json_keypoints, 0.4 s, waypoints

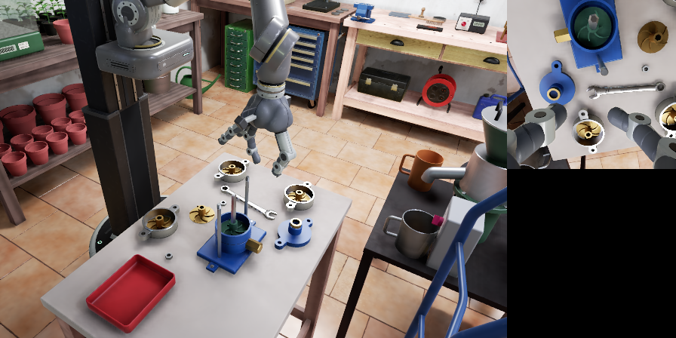R 624 -260 218, 0 0 -100, -94 35 0, 45, tips 0 -40 176, 30 125 157, 0 29 178, -30 125 157. Camera 889 -948 713, -32 75 -58, 90 42 5
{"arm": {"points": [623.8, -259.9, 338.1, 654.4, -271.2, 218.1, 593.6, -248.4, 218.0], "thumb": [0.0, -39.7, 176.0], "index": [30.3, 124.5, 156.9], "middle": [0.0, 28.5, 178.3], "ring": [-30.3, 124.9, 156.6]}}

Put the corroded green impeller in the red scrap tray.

{"arm": {"points": [595.0, -339.9, 338.6, 617.6, -351.0, 218.5, 572.4, -328.3, 218.6], "thumb": [0.0, -30.8, 176.0], "index": [30.3, 125.6, 156.9], "middle": [0.0, 25.4, 178.3], "ring": [-30.3, 124.9, 157.6]}}
